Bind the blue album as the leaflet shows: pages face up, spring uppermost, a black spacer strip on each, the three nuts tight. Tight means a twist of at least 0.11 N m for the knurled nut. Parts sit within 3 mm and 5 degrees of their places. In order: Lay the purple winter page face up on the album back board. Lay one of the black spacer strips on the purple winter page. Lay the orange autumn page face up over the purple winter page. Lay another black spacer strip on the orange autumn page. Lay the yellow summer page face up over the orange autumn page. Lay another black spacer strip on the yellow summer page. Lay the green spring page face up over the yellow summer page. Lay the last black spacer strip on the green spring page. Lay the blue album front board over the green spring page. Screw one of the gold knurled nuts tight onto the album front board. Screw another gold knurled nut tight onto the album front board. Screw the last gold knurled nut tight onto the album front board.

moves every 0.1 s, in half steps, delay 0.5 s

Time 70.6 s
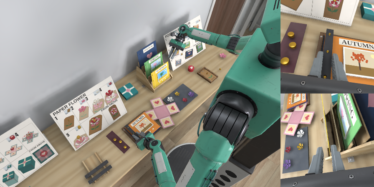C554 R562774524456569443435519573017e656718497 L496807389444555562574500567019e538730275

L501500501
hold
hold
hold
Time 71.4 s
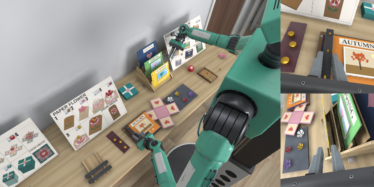C554 R562774524456569443435519573017e656718497 L497807389444555562574500567019e539730275

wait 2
R493508490 L501506499
R485518483 L501514499
R480526478 L501518499
R480526478 L501514499
R481528476 L501508499
R487524476 L500502497500500500510
R498512476
R506502479
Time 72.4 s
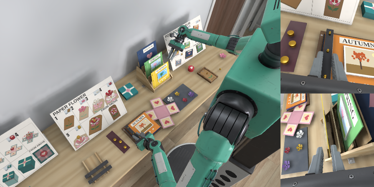C554 R561775523456569443435519573017e655719496 L497808389444555562574500567019e539731275

R508496488
hold
L501500499
R500498497500500500483
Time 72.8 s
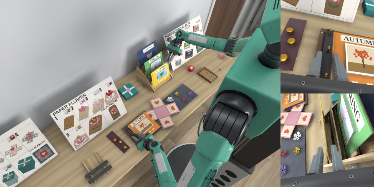C554 R557782518456569443434519573017e652721494 L497811389444555562574500567029e541732276

hold
hold
hold
L501496499
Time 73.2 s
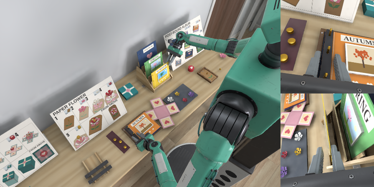C554 R558782515456569443435519573017e654722493 L497811388444555562574500567029e540732276

R501498499 L503480497e487492493
L506460494501500501500e481484482
L513442495500500508500e487482479
R501496499 L523436499499502516500
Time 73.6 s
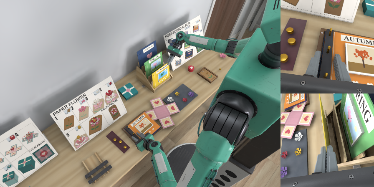C554 R557782515456569443435519573001e654722493 L497811388444555562574500567029e541732276

R500482500 L531450508498504526500
R499464501 L537472513498506534500
R500442500 L541482517497506538500
R501424499e514486511 L541482517497506538500
